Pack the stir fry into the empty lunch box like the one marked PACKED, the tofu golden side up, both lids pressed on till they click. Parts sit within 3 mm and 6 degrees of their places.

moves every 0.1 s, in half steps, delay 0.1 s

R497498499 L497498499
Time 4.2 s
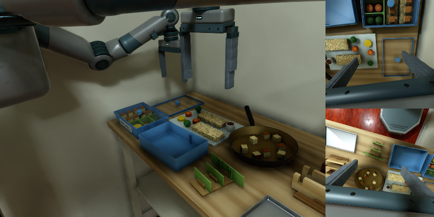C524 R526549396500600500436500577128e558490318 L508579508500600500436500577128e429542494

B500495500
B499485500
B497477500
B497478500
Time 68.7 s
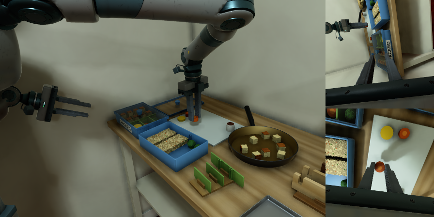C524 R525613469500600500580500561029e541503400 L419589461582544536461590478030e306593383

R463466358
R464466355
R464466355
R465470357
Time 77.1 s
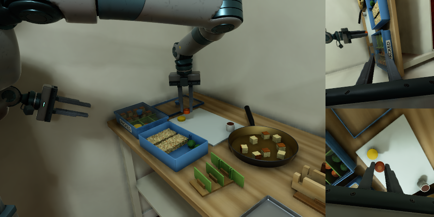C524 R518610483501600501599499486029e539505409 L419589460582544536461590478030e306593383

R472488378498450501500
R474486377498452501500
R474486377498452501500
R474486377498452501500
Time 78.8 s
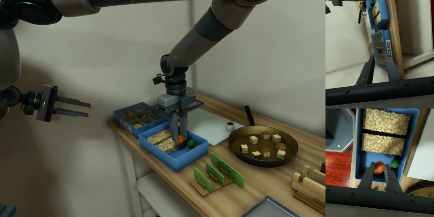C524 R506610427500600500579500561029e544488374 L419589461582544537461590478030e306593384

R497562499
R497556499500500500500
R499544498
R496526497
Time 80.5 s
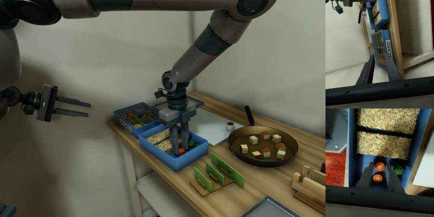C524 R506621427500600500579500561035e544494379 L419589461582544537461590478030e306593384

R554426445500510500500e493426408
R575448420500512500497e485430399
R592472405500514500500e481426405
R600484399500516500497e477432416
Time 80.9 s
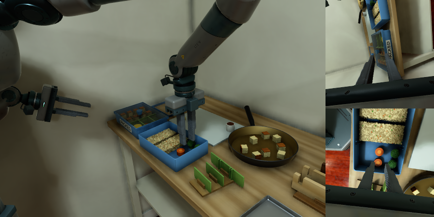C524 R515608419500600500582500557029e543482365 L419589461582544536461590478030e306593384

R600492399500518500500
R594496406500516500497
R574508424499512498500
R552516446499508498497
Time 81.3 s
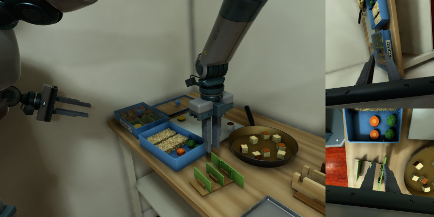C524 R532607401499600500588500548023e539471352 L419589460582544536461590478030e306593384

R527516469
hold
hold
hold
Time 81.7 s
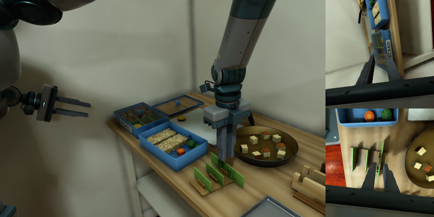C524 R539610394500600500589500545020e538469351 L419589461582544537461589478030e306593384

R497516499
R499532498
R499544498
R502540499
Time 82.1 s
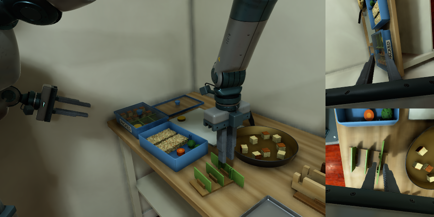C524 R539612394500600500589500545020e539471353 L419589460582544537461590478030e306593384

R499526498
hold
hold
hold
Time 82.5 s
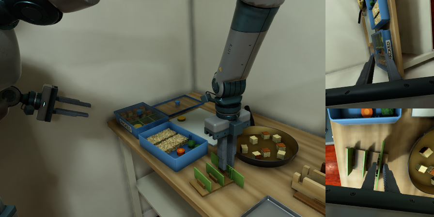C524 R540618394500600500589500545020e540474356 L419589461582545536461589478030e306593384

hold
R499498498500500500480
hold
R497498499
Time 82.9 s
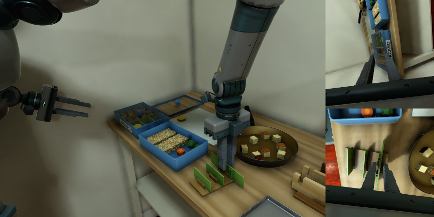C524 R540618394500600500589500545007e540474356 L419589461582544537461589478030e306593384

hold
hold
hold
R497478499
R497458499
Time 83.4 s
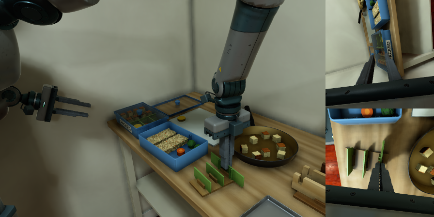C524 R540618394500600500589500545003e540474356 L419589461582544537461589478030e306593384

R491436504500492500500e485464459
R482428513500480500500e484464461
R467438529500460500500
R454456542500442500500
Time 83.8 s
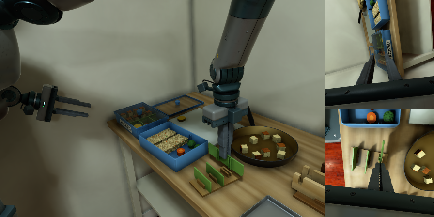C524 R538607396500600500586500551003e538469350 L419589460582544537461590478030e306593384

R446474553500430500500
R443482556500424500500
R441486557500422500500
R440488555500422500500
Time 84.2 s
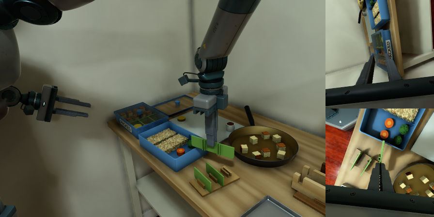C524 R529602405500600500557500582003e538468353 L419589461582544537461589478030e306593384

R440486555500422500500
R440486555500424500500
R440486555501424502500
R440486555501424502500
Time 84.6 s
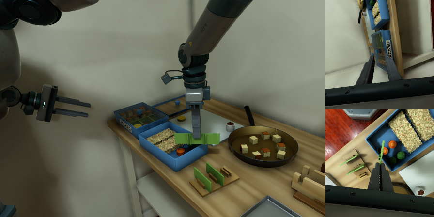C524 R519600415501600500512500599003e541472359 L419589461582544537461590478030e306593384

R440488555500422500500
R440488555500422500500
R444496554500426500500
R447506548500434500500
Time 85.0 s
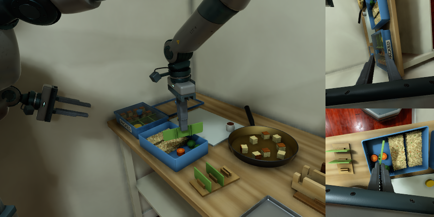C524 R509599426500600500465500594003e543478367 L419589461582544537461589478030e306593384

R461524534500452500500
R475538521502470499500
R488532508
hold
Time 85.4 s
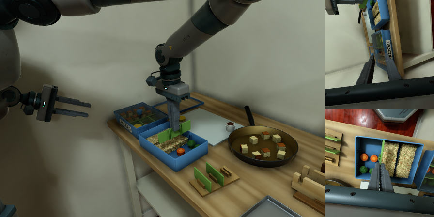C524 R503603432500600500441500580003e544487375 L419589461582544537461589478030e306593384

hold
R499498498500500500500
hold
hold
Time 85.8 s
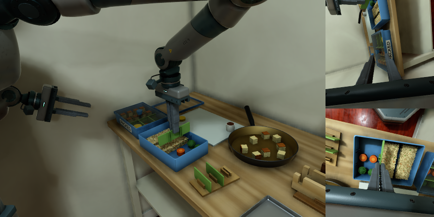C524 R503605432500600500440500580003e544488376 L419589460582544537461590478030e306593384

hold
hold
R499508498
R499520498
R499528498
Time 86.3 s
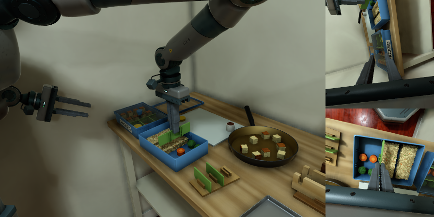C524 R503605432500600500440500580003e544488376 L419589461582544537461589478030e306593384

R497532499500498500500
R497540499
R499548498
R497548499
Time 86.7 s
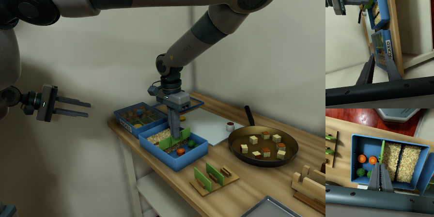C524 R503611432500600500439500579003e544492379 L419589461582544537461589478030e306593384

R497540499
R496526497
hold
hold
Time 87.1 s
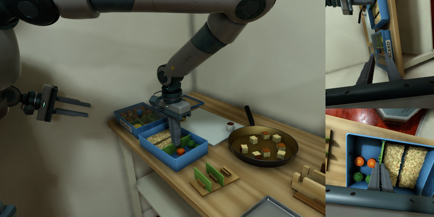C524 R503619432500600500439500579003e544496382 L419589461582544537461589478030e306593384

hold
hold
R499502498500500500510
hold
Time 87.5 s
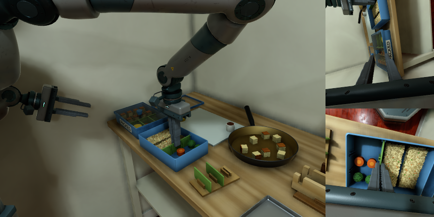C524 R503619432500600500439500579003e544496382 L419589461582544537461590478030e306593384

hold
R497498499
R496484497
R496462497
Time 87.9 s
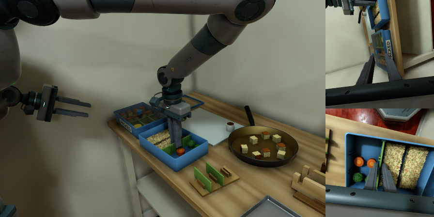C524 R503619432500600500439500579013e543497382 L419589461582544537461589478030e306593384

R504442489500510500500
R513432476500528500500
R524442457500548500507
R532462442500566500500e498442441
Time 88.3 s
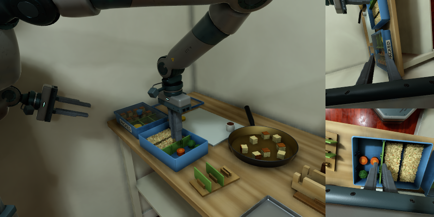C524 R504610430500600500447500585013e544491378 L419589461582544536461590478030e306593384

R539482433500576500500
R542492431500582500500
R543496428500582500500
R543496428500582500500
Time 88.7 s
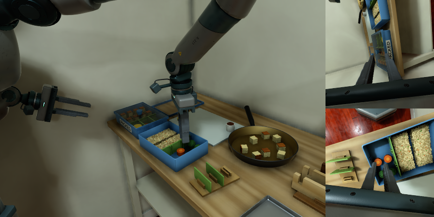C524 R512607419500600500491500600020e543481368 L419589460582544537461590478030e306594384

R541496429500582500500
R541496429500582500500
R541496429500582500500
R542496431500582500500e485466450
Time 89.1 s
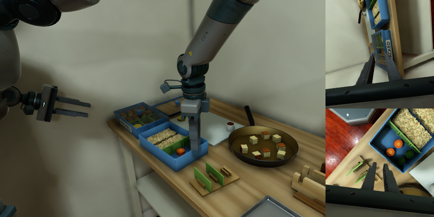C524 R519607406500600500540500592020e541473360 L419589461582544536461590478030e306593384

R540496432500580500500e483474451
R540498432500580500500
R535506439500570500500
R527518454499552498500
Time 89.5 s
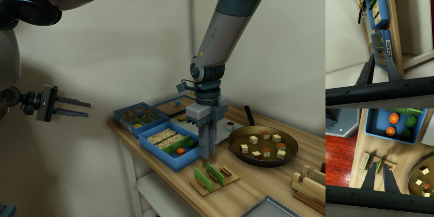C524 R527606394500600500579500561020e538467352 L419589460582544536461589478030e306593384

R517522470499532498500
hold
hold
hold
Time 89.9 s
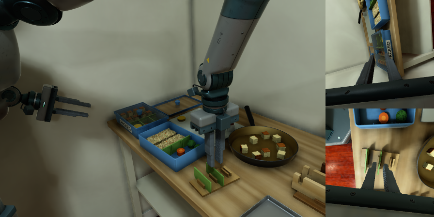C524 R530610389500600500589500545020e537468349 L419589461582544537461589478030e306593384

R497498499500500500500
hold
hold
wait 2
R497514499
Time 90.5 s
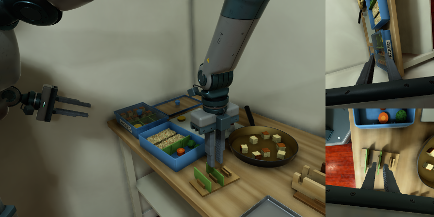C524 R530610389500600500589500545020e537468349 L419589461582544537461589478030e306593384

R495532498
R496542500
R497540499
R499526498
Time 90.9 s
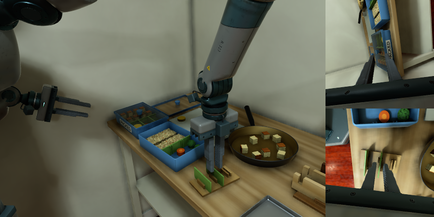C524 R530615389500600500589500545020e539471352 L419589460582544537461589478030e306593384

hold
hold
hold
R497498499500500500480
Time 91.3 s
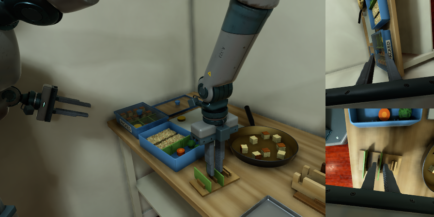C524 R530618389500600500589500545020e540474354 L419589461582544537461590478030e306593384

hold
hold
hold
hold
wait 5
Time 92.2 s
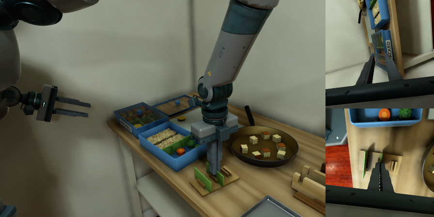C524 R530618389500600500589500545003e540474354 L419589461582544537461590478030e306593384

R499480498
R498462501
R495444513494498496500
R491438533488496493500
R489442561476492487500
